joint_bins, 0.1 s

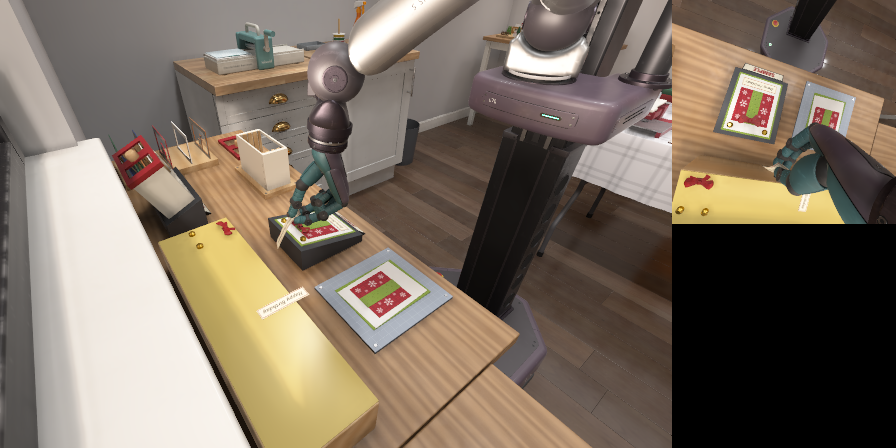R joints -25 60 -46 89 -126 -45 -17, 610 -85 144, 65 -28 -71, -65 29 -71, 0, tips 15 40 124, 23 52 125, 7 52 124, -10 42 56, -22 42 51. Torso joints 774. Base. Camera 855 337 486, -49 -63 -60, -79 62 0

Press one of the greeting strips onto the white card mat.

114 130 122 132 130 126 159 1 128 128 128 128 128 128 128 128 128 128 128 128 128 128 128 128 128 128 128
